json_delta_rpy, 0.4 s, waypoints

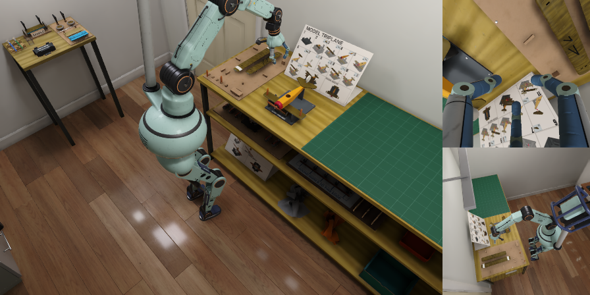R 583 55 958, 15 -11 -98, 87 48 8, 58, tips 0 -37 147, 32 19 147, -32 18 147. Base. Camera -410 -1110 2016, 30 57 -77, 86 -51 -4

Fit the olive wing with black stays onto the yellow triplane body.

{"arm": {"position": {"x": 12.8, "y": 47.4, "z": -10.8}, "rotation": {"roll": -0.9, "pitch": 3.3, "yaw": 26.2}, "thumb": {"thumb_x": 0.0, "thumb_y": 0.2, "thumb_z": -0.1}, "index": {"index_x": -0.2, "index_y": 0.1, "index_z": -0.1}, "middle": {"middle_x": 0.0, "middle_y": 0.1, "middle_z": -0.1}}}
